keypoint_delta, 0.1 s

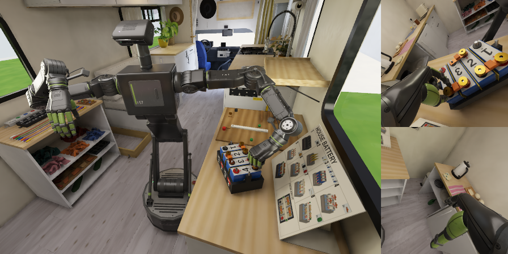R -478 344 568, -1 100 0, 32 0 -95, 96, tips 15 -12 123, 21 106 124, 4 106 125, -13 107 122, -28 104 102. L 255 591 546, 0 100 0, 99 0 17, 2, tips 2 -34 124, 29 -58 125, 7 -44 70, -10 -42 61, -21 -40 57. Base. Camera 726, -4 56 83, 100 7 0

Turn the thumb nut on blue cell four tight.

R500500500500500500500500500t500500500 L500500500505501502495501500t500505500i499495500m500500500r500500499l500500500 B500500500
